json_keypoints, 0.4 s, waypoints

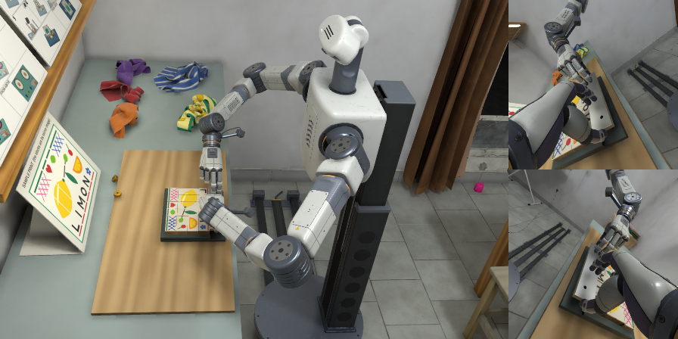R 403 -80 879, 0 25 -97, 0 97 25, 60, tips 15 8 124, 24 83 125, 6 83 126, -10 40 66, -21 39 60. L 404 79 877, 0 -25 -97, 0 97 -25, 60, tips 15 -8 124, 24 -83 126, 6 -84 126, -10 -40 66, -21 -39 59. Base. Camera 471 1316 2029, -11 -79 -61, -99 8 7
{"right": {"points": [402.8, -110.0, 995.0, 402.4, -118.5, 868.7, 402.7, -40.7, 889.1], "thumb": [14.7, 7.8, 124.1], "index": [23.7, 83.2, 125.4], "middle": [5.9, 83.2, 125.7], "ring": [-9.8, 40.3, 65.9], "little": [-21.1, 38.8, 59.6]}, "left": {"points": [404.0, 108.9, 993.5, 404.3, 117.4, 867.2, 404.1, 39.6, 887.6], "thumb": [14.9, -8.1, 124.5], "index": [23.8, -83.4, 125.6], "middle": [5.9, -83.5, 125.5], "ring": [-9.9, -40.1, 65.6], "little": [-21.3, -38.8, 59.4]}, "base": [0.0, 0.0, 0.000]}

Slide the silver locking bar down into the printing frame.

{"right": {"points": [399.0, -108.4, 994.9, 398.4, -108.9, 870.5, 398.6, -46.2, 887.3], "thumb": [15.7, 20.8, 124.4], "index": [24.0, 83.4, 125.4], "middle": [5.9, 83.1, 125.7], "ring": [-9.9, 40.2, 66.0], "little": [-20.9, 38.7, 59.6]}, "left": {"points": [400.2, 108.3, 993.4, 400.2, 108.9, 869.0, 400.1, 46.0, 885.8], "thumb": [15.8, -20.5, 123.7], "index": [23.8, -83.2, 125.6], "middle": [5.8, -83.8, 125.5], "ring": [-9.9, -40.0, 65.6], "little": [-20.9, -38.9, 58.6]}, "base": [-0.1, 0.1, 0.000]}
